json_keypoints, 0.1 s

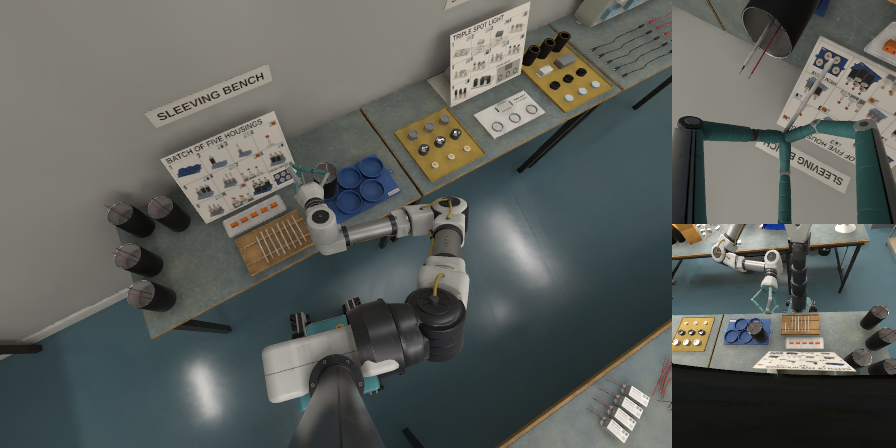R 600 -30 272, 93 8 -37, -9 100 1, 0, tips 0 -6 166, 5 5 168, -5 5 168. Base. Camera 35 -20 1157, 35 -9 -93, -24 -97 0
{"arm": {"points": [488.7, -40.5, 315.6, 600.7, -40.7, 271.5, 598.9, -20.3, 271.6], "thumb": [0.0, -6.1, 166.3], "index": [5.1, 4.5, 167.6], "middle": [-5.2, 4.6, 167.9]}, "base": [0.0, 0.0, 0.000]}

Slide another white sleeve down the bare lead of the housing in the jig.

{"arm": {"points": [507.7, -90.4, 338.5, 627.5, -93.3, 326.3, 626.3, -73.4, 326.4], "thumb": [0.0, -2.5, 164.9], "index": [1.9, 0.6, 164.8], "middle": [-1.8, 1.1, 164.4]}, "base": [0.0, -0.1, 0.000]}
